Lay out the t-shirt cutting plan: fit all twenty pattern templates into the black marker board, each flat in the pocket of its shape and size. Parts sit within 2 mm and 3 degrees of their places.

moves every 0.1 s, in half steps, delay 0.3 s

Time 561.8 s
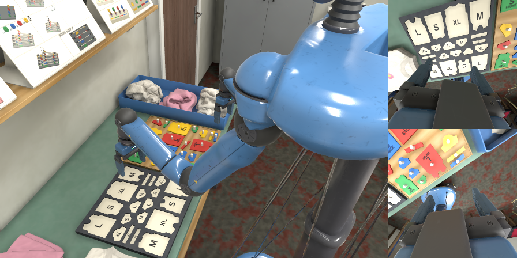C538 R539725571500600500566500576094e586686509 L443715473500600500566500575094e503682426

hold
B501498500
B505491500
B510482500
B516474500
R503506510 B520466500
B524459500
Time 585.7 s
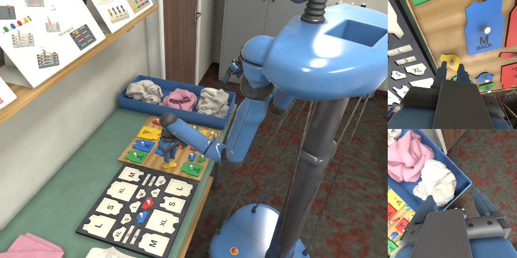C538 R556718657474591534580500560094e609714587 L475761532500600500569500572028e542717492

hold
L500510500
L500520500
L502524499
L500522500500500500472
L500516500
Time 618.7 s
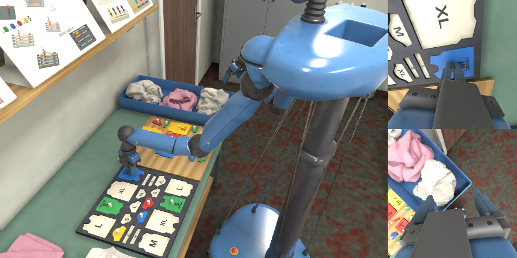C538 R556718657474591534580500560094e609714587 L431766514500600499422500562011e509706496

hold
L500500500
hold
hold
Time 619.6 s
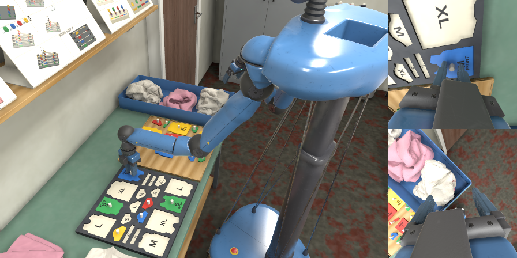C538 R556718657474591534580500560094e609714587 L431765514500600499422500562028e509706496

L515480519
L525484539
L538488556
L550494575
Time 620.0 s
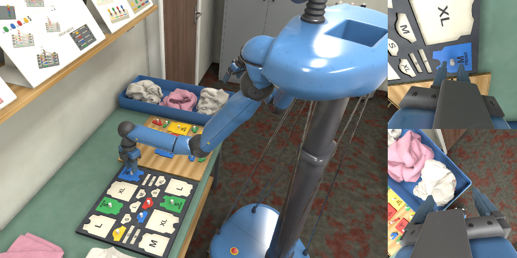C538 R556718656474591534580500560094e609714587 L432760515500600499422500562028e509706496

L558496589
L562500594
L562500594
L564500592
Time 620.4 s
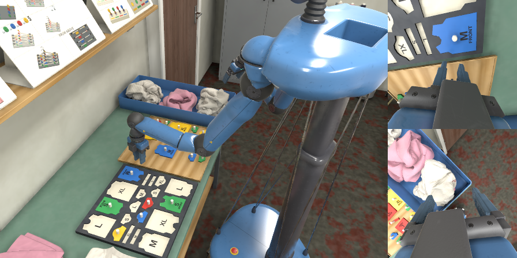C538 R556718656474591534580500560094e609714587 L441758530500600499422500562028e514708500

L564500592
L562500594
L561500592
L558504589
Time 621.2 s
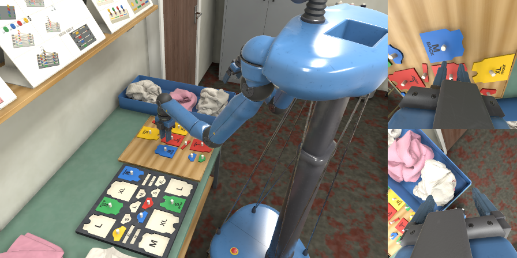C538 R556718657474591534580500560094e609714587 L469759571500600499422500562028e524708514

L509504515
L503502508
hold
hold
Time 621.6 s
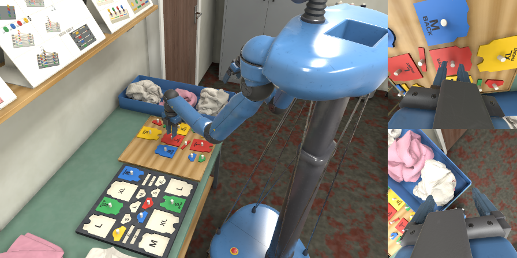C538 R556718657474591534580500560094e609714587 L475760580500600500422500562028e526707519

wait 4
L500510500
L500520500
L500524500
L500522500500500500472
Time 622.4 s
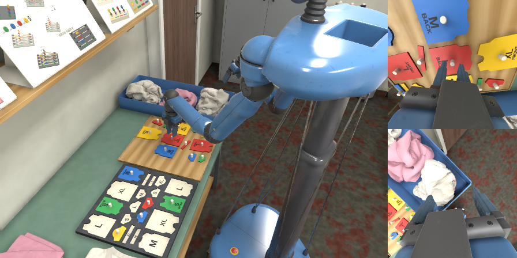C538 R556718657474591534580500560094e609714587 L475761581500600500422500562028e526707519

L500516500
L500510500
L500506500
hold
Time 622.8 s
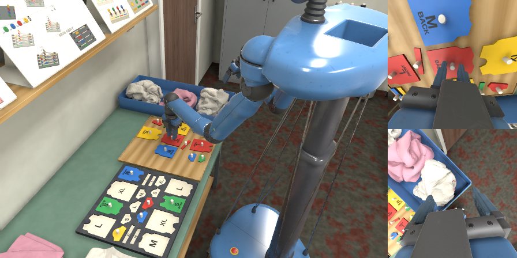C538 R556718657474591534580500560094e609714587 L475766581500600500422500562028e526707519

hold
hold
hold
hold
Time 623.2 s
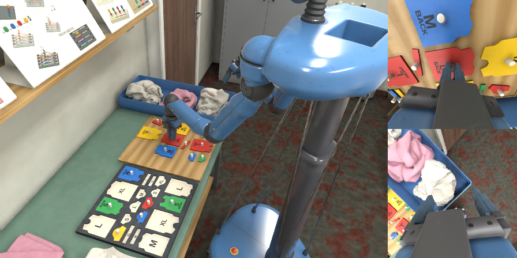C538 R556718657474591534580500560094e609714587 L475767581500600500422500562011e526707519

L500490500
L500478500
L500466500
L500462497
L501466492500506500500
L503476485500516500500
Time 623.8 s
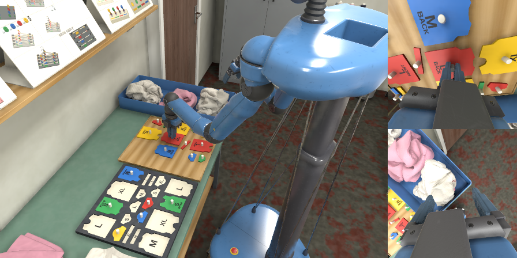C538 R556718657474591534580500560094e609714587 L475764581500600500422500562011e526707519

L505484471500532500500
L506490455499546498500
L508496438499562498500
L511498429500574500500
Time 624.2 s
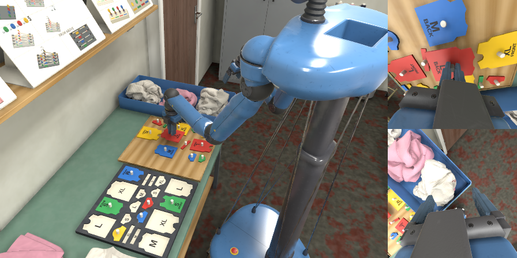C538 R556718657474591534580500560094e609714587 L475757578499600500428499569011e526707518

L513498425500578500500
L513498425498578501500
L513500425497580500500
L511500426499580498500
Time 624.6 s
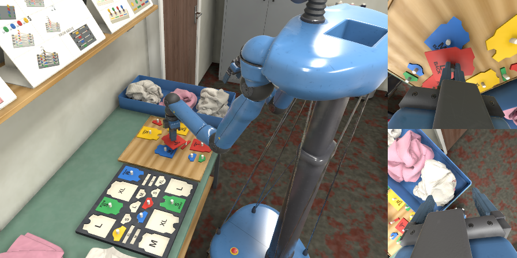C538 R556718657474591534580500560094e609714587 L477756564500600501470499595011e531712509

L510500424500578500500
L510500424498578501500
L511500426498580501500
L511500426499580498500
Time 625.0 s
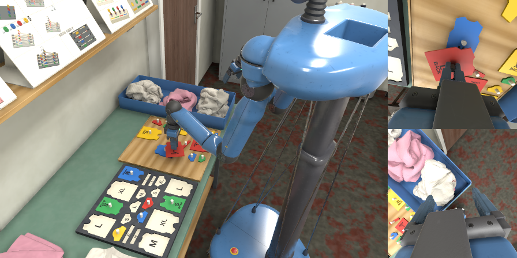C538 R556718657474591534580500560094e609714587 L480756547500600501530499595011e538716498

L513500425499578498500
L513500425498580501500
L511500426498580501500
L510500424500580500500
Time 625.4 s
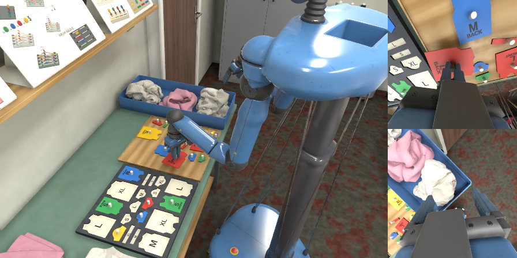C538 R556718656474591534580500560094e609714587 L482756531500600501579499561011e546718490

L510500424500580500500
L511502426498578501500
L511502429498574501500
L511504436497568500500
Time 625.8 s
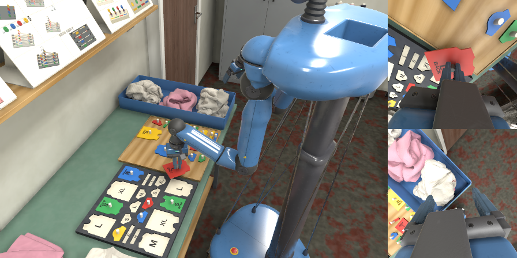C538 R556718657474591534580500560094e609714587 L485756514500600501600500505011e555718484

L508506448497556500500
L505506464498542501500
L503506478500526500500
L501504489500514500500
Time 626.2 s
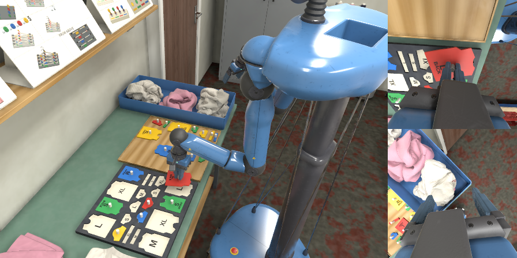C538 R556718656474591534580500560094e609714587 L487757499500600500588500453011e563717483

L501502494
hold
hold
hold
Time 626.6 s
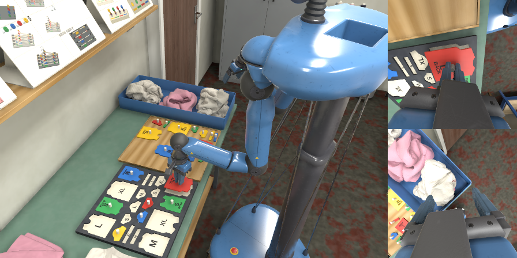C538 R556718657474591534580500560094e609714587 L488759494500600500578500438011e565717483

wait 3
L500510500
L501520502
L501524502
L500522500
L500518500
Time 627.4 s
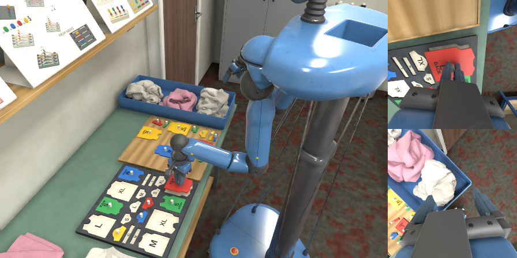C538 R556718657474591534580500560094e609714587 L488760494500600500579500438011e565717483

L500514500
L500510500
L500506500500500500517
hold
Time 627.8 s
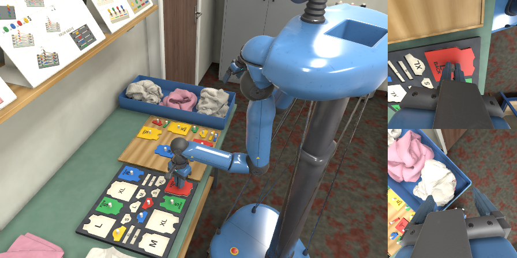C538 R556718657474591534580500560094e609714587 L488765494500600500579500438011e566717483

hold
L500500500
hold
hold
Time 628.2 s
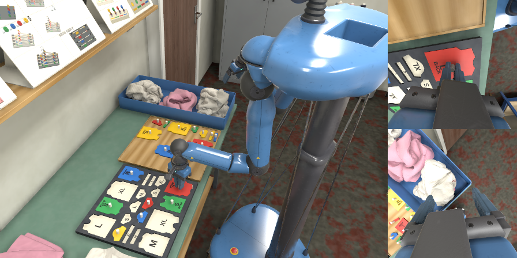C538 R556718657474591534580500560094e609714587 L488766494500600500579500438018e566717483

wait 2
L502494499
L502486499
L500478500
L500474503
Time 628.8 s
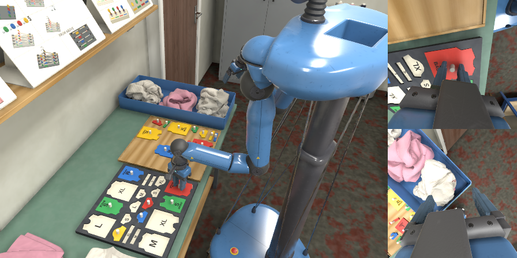C538 R556718657474591534580500560094e609714587 L488766494500600500579500438028e566717483

L503476510500504500500
L507480522500510500500
L510484543500518500500
L516490563500524500500
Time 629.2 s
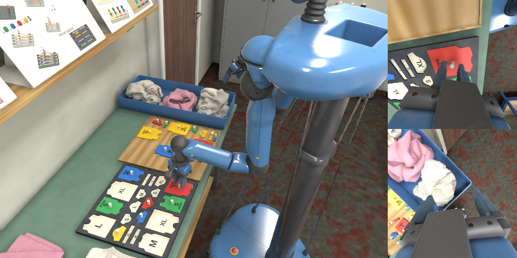C538 R556718657474591534580500560094e609714587 L488761495500600500578500438028e566717483

L523494586500532500500
L527496600500538500500
L527500608502542499500
L527502608502542499500
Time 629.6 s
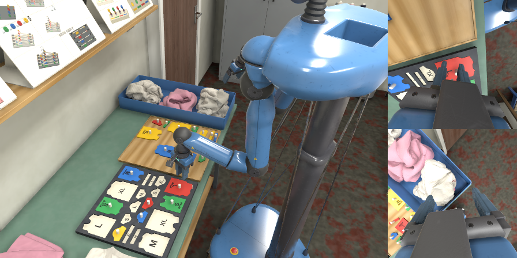C538 R556718656474591534580500560094e609714587 L491758506500600500568500426028e565717481

L525504602502540499500
L524506593502536499500
L520506575502528499500
L514506555502522499500
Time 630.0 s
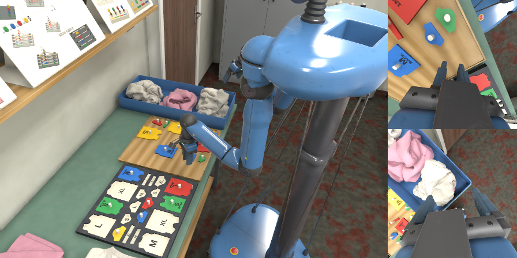C538 R556718657474591534580500560094e609714587 L497758530500600499541499409028e559718481

L508506534503514500500
L505506516501506502500
L502504506500502500500
L500500503
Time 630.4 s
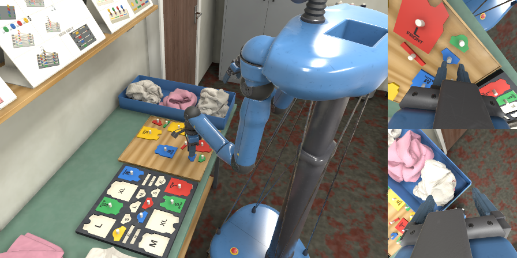C538 R556718657474591534580500560094e609714587 L501760545500600500522500402028e553718486

hold
hold
hold
hold
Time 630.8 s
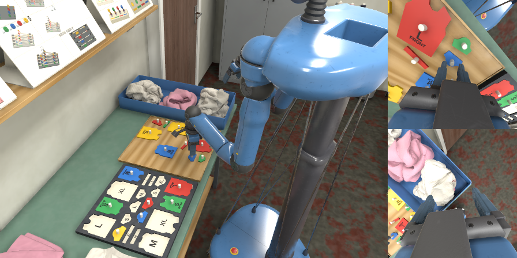C538 R556718656474591534580500560094e609714587 L501761546500600500520500402028e552718487

hold
L502510499
L503522500
L501524502
L500522500500500500472
L499518498
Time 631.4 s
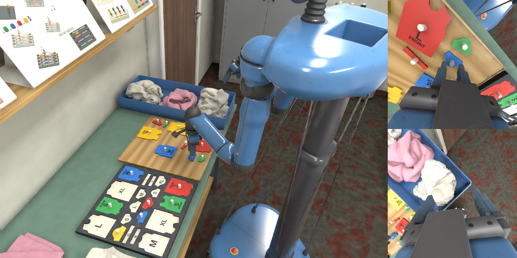C538 R556718657474591534580500560094e609714587 L501762546500600500520500402028e552718487

L500512500
hold
L502500499
hold
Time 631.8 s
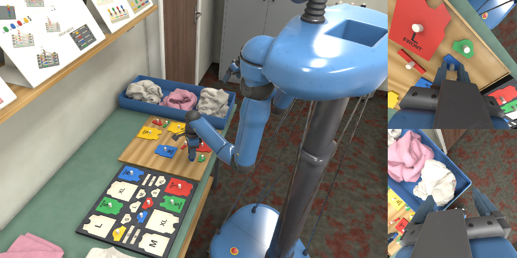C538 R556718657474591534580500560094e609714587 L501767546500600500520500402028e553718486

hold
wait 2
L500490500
L500478500
L500468500
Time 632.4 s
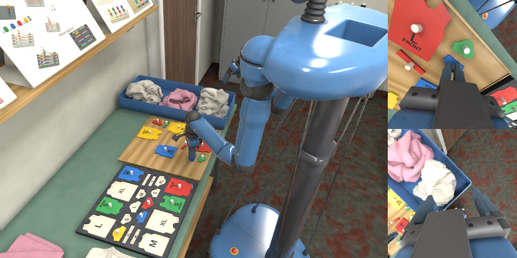C538 R556718657474591534580500560094e609714587 L501767546500600500520500402011e553718486

L499462498
L496468495500494500500
L490476490500484500500
L480484480500468500500
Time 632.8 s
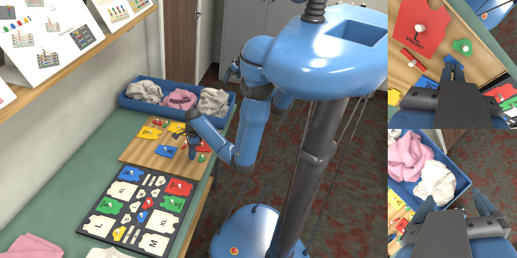C538 R556718657474591534580500560094e609714587 L501763546500600500520500402011e552718486

L470490468500452500500
L461496456500438500500
L455498449500428500500
L451498447500422500500
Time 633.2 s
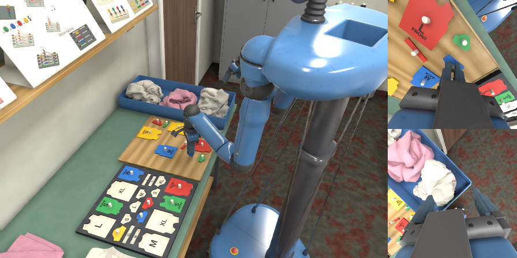C538 R556718657474591534580500560094e609714587 L499757544500600500533500406011e552718487

L453498448498422501500
L453500448498422501500
L451500447500422500500
L453500445500422500500
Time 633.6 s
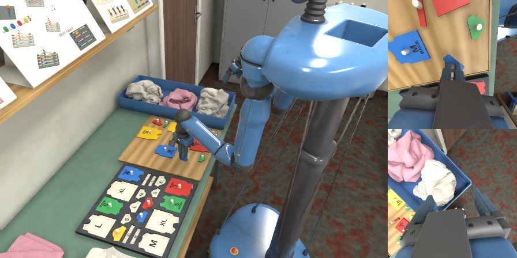C538 R556718656474591534580500560094e609714587 L489757533500600501577500436011e551718487

L454500447498422501500
L453498448498422501500
L451498447500422500500
L451500447500422500500
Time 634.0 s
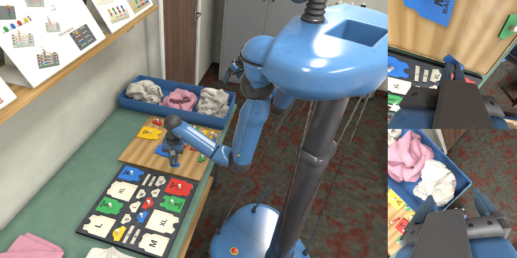C538 R556718657474591534580500560094e609714587 L479757521500600501600500492011e549718487

L454500447497422500500
L453498448498422501500
L453500448500422500500
L451500447500422500500
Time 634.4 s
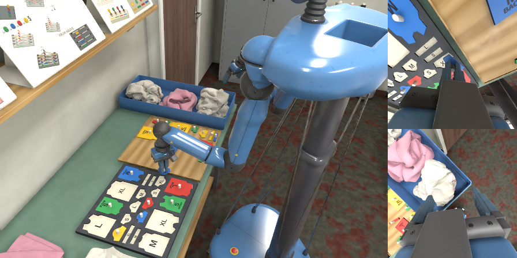C538 R556718657474591534580500560094e609714587 L468757509500600501587500550011e543717488

L451500447498422501500
L457502450498426501500
L460504455500432500500
L468504464500446500500
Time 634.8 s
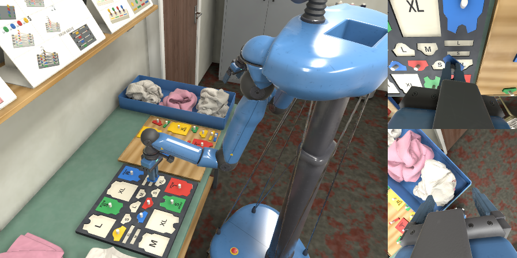C538 R556718657474591534580500560094e609714587 L457757497500600500542499591011e534716487

L476506473498460501500
L487506483498476501500
L492504493500488500500
L498502497500494500500
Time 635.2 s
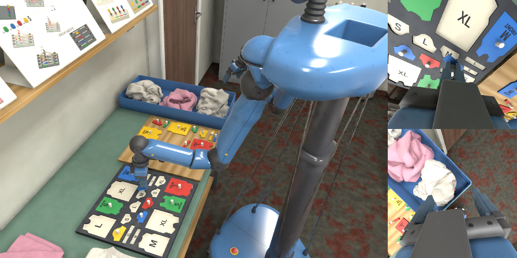C538 R556718656474591534580500560094e609714587 L448758487500600500493500600011e527714485

L499500498
hold
hold
hold
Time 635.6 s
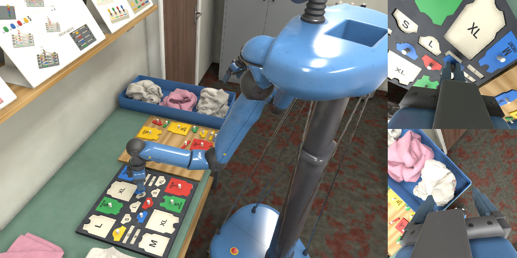C538 R556718657474591534580500560094e609714587 L446759485500600500480500598011e525713485

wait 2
L503510500
L503520500
L502524499
L500522500
L500518500
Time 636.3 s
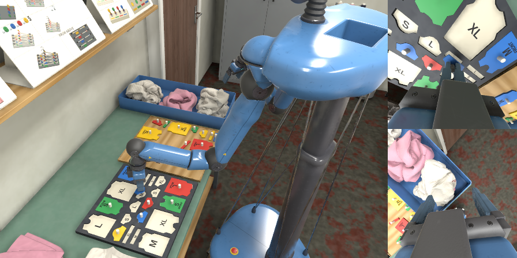C538 R556718657474591534580500560094e609714587 L446760485500600500480500598011e525713485

L500514500
L500510500
L502506499500500500517
hold
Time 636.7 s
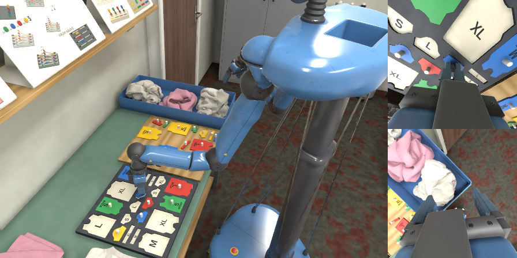C538 R556718657474591534580500560094e609714587 L447765485500600500480500598011e526714485

L500500500
hold
hold
hold
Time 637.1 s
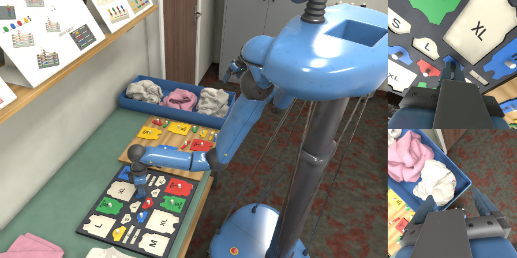C538 R556718657474591534580500560094e609714587 L447766485500600500480500598011e526714485

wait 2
L500492500
L500486500
L500480500
L503474500
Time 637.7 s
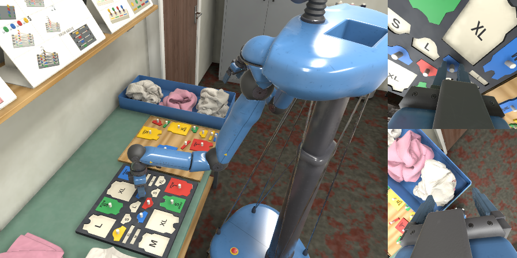C538 R556718657474591534580500560094e609714587 L447766485500600500480500598028e526714485

L509474508
L521478517500502500500
L540484532500506500500
L559490550500510500500
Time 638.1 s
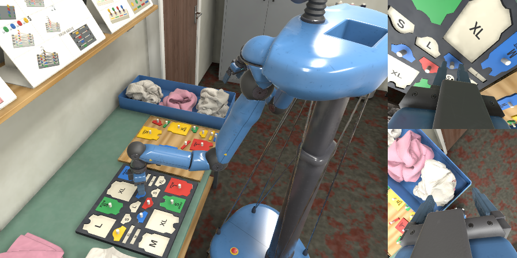C538 R556718657474591534580500560094e609714587 L447762485500600500480500598028e526714485

L577494567500514500500
L591498579500516500500
L599500583502516499500
L599500583502514499500
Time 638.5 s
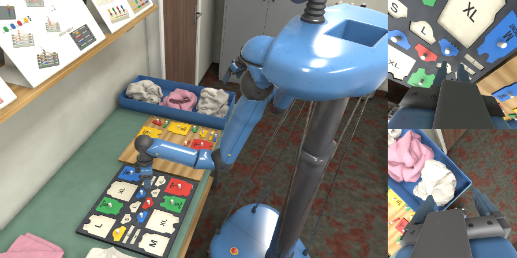C538 R556718656474591534580500560094e609714587 L455758492500600500484500599028e533716486

L596500582502514499500
L595502584502516499500
L597502584502516499500
L597502584502516499500
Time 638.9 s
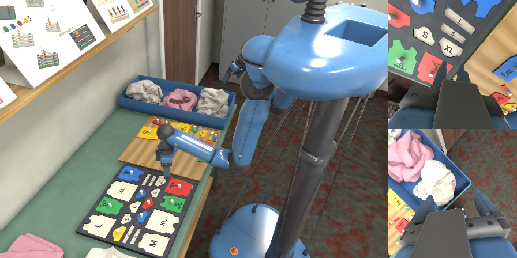C538 R556718657474591534580500560094e609714587 L476758510499600500496500600028e550718486

L592504580502516499500
L585506574502514499500
L568508559502512499500
L549508543502508499500
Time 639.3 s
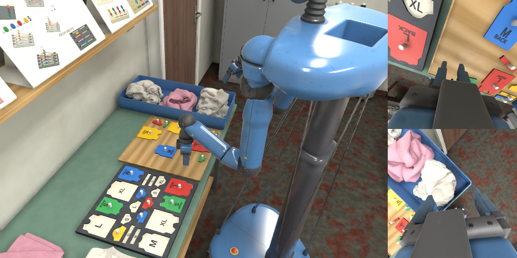C538 R556718657474591534580500560094e609714587 L497758529499600500508501600028e559718481

L529508528502504499500
L515508516
L508504507
hold
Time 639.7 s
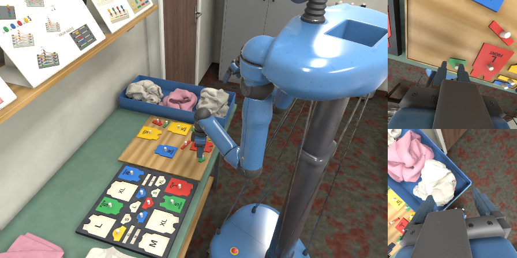C538 R556718657474591534580500560094e609714587 L513760542499600500517500599028e558718478

hold
L500500500500502500500
hold
hold
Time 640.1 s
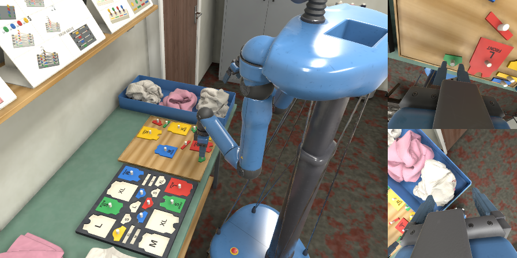C538 R556718657474591534580500560094e609714587 L515761544500600500518500598028e558718478

hold
L500510500
L501520502
L501524502
L500524500500500500472
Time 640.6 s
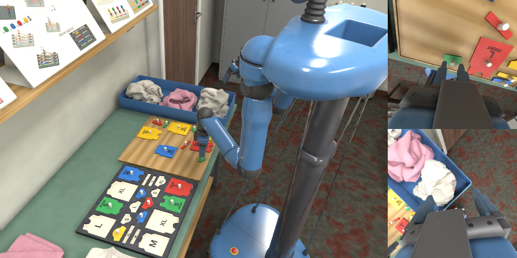C538 R556718657474591534580500560094e609714587 L515761544500600500518500598028e558718478

L499518498
L500510500
L500504500
hold
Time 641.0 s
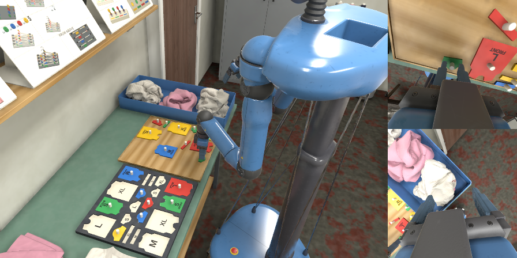C538 R556718657474591534580500560094e609714587 L515766544500600500518500598028e558718478

hold
hold
hold
L500490500
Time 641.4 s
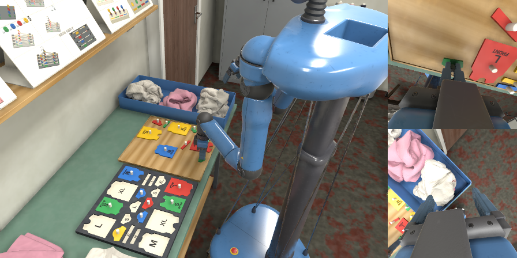C538 R556718657474591534580500560094e609714587 L515767544500600500518500598011e558718478

L500478500
L500468500
L500462500
L494468492
L485476481
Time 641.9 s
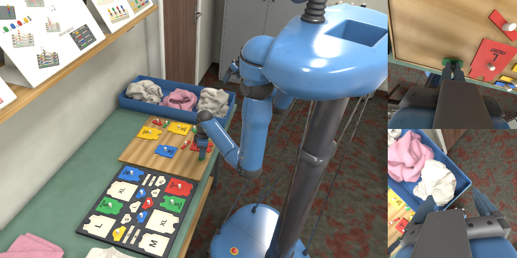C538 R556718657474591534580500560094e609714587 L515764544500600500518500598011e558718478

L469484463
L454490447500502500500
L438494429500504500500
L428498416498504501500
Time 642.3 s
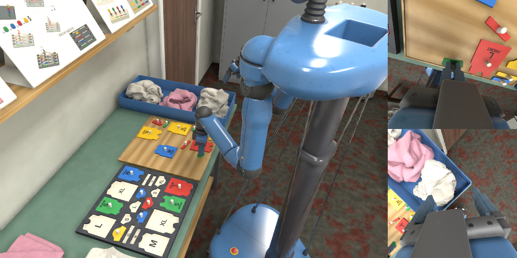C538 R556718657474591534580500560094e609714587 L512757541500600500519500598011e558718479

L425500412498504501500
L423500410498504501500
L422498411498504501500
L422500411
